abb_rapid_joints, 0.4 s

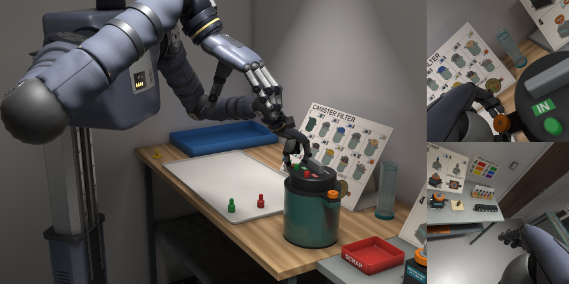R joints 75 68 -43 129 -105 99 -128, 448 -278 1361, 0 0 -100, 100 0 0, 96, tips 15 -12 123, 21 106 124, 4 106 125, -13 107 122, -28 104 102. L joints 6 41 -21 119 6 -94 73, 458 336 1034, 0 0 -100, -72 -70 0, 30, tips 15 -24 125, 23 -70 125, 7 -69 125, -10 -40 66, -21 -39 59. Torso joints 922. Base. Camera 667 -1116 1578, -29 91 -31, 95 31 -1
T_ROB_R: MoveAbsJ [74.9,67.6,-42.8,129.1,-105.4,98.9,-127.5], vmax, fine, tool0;
T_ROB_R: g_MoveTo 96.0;
T_ROB_R: Set_thumb [14.9,-12.0,123.1];
T_ROB_R: Set_index [21.1,105.6,124.2];
T_ROB_R: Set_middle [3.9,106.3,125.3];
T_ROB_R: Set_ring [-12.5,106.7,121.6];
T_ROB_R: Set_little [-28.1,104.4,102.2];
T_ROB_L: MoveAbsJ [5.7,41.4,-21.3,118.5,5.6,-93.8,73.4], vmax, fine, tool0;
T_ROB_L: g_MoveTo 30.1;
T_ROB_L: Set_thumb [15.4,-24.3,124.5];
T_ROB_L: Set_index [23.4,-69.6,125.1];
T_ROB_L: Set_middle [6.6,-69.2,125.2];
T_ROB_L: Set_ring [-9.6,-40.0,65.7];
T_ROB_L: Set_little [-21.5,-38.6,59.0];
Set_torso [922.0];
Set_base [0.0,0.0,0.0];

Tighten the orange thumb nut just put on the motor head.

T_ROB_R: MoveAbsJ [74.9,67.6,-42.8,129.1,-105.3,99.0,-127.5], vmax, fine, tool0;
T_ROB_L: MoveAbsJ [10.7,31.9,-21.5,113.5,-3.6,-109.3,84.6], vmax, fine, tool0;
T_ROB_L: g_MoveTo 8.5;
T_ROB_L: Set_thumb [15.4,-26.1,124.8];
T_ROB_L: Set_index [23.7,-64.7,125.6];
T_ROB_L: Set_middle [6.6,-60.4,125.2];
T_ROB_L: Set_ring [-9.6,-40.0,65.6];
T_ROB_L: Set_little [-21.3,-38.6,59.1];
